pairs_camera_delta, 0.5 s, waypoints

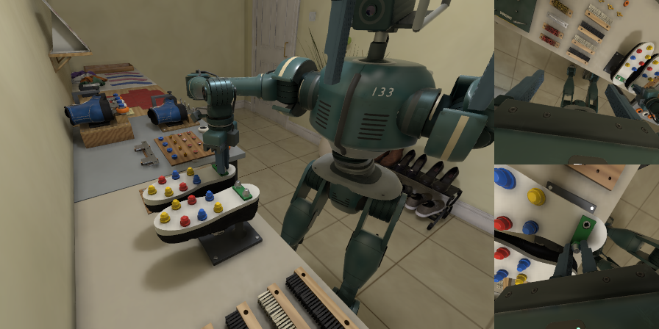R -67 7 672, 0 86 52, 36 -48 80, 16. L 136 -76 217, -1 86 52, -74 -35 58, 110. Base. Camera 527, 1 -86 -52

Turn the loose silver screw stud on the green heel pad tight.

R: position x=+0 y=+0 z=+0 rotation rx=-0.1 ry=+18.5 rz=+11.2 grip=-16 | L: position x=+0 y=+0 z=+0 rotation rx=+0.0 ry=+0.0 rz=+0.0 | base forward=+0 left=+0 turn_left=+0.0
